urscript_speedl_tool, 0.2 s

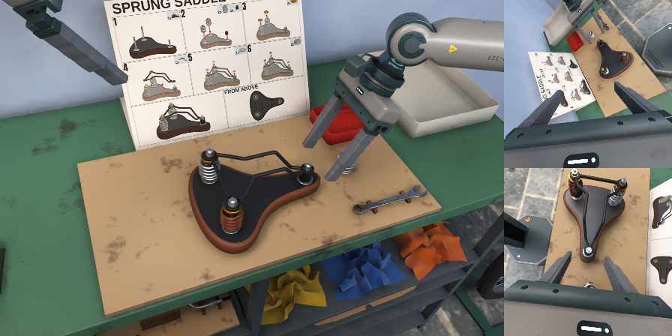R 175 579 578, -39 91 -16, -37 0 93, 80. L -154 316 536, 43 83 37, 3 40 -92, 128. Base. Camera 676, 5 73 68, 100 -8 0

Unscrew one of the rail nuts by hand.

speedl(in_tool([0.000, 0.000, 0.000, 0.00, 0.00, 0.00]), a=5) # right
rq_move(95) # right
speedl(in_tool([0.087, -0.044, 0.071, -0.47, -0.14, 0.91]), a=5) # left
rq_move(0) # left
set_base([0.000, 0.000, 0.00])
